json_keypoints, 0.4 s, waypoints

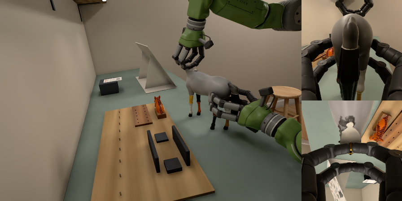R 403 -357 199, 7 -35 -93, 98 20 0, 0, tips 17 -9 130, 18 7 130, -18 5 129, -18 -6 129. L 374 -182 123, 19 -96 18, -98 -20 0, 58, tips 18 37 146, 18 -37 146, -18 -36 146, -18 36 145. Base. Camera 733 260 359, -24 -89 -38, -94 31 -12
{"right": {"points": [394.5, -315.2, 310.6, 393.7, -359.1, 198.5, 413.3, -355.2, 198.6], "thumb": [17.5, -8.7, 130.1], "index": [18.4, 7.2, 130.1], "middle": [-18.4, 5.4, 129.0], "ring": [-18.4, -5.7, 129.4]}, "left": {"points": [350.6, -66.4, 101.5, 335.7, -189.8, 123.0, 411.9, -174.5, 123.0], "thumb": [18.3, 36.9, 145.7], "index": [18.4, -36.7, 146.3], "middle": [-18.4, -35.5, 146.3], "ring": [-18.4, 35.6, 145.5]}, "base": [0.0, 0.0, 0.000]}

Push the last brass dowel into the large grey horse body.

{"right": {"points": [394.5, -315.4, 309.9, 390.7, -360.0, 197.8, 416.3, -354.9, 197.9], "thumb": [17.5, -12.8, 130.1], "index": [18.4, 9.6, 130.2], "middle": [-18.4, 8.1, 129.2], "ring": [-18.4, -8.3, 129.6]}, "left": {"points": [350.6, -66.2, 101.9, 343.1, -188.3, 122.2, 404.4, -176.0, 122.4], "thumb": [18.4, 7.7, 137.3], "index": [20.4, 5.2, 132.3], "middle": [-16.4, 7.5, 129.3], "ring": [-16.4, -7.4, 126.5]}, "base": [0.1, -0.1, 0.000]}
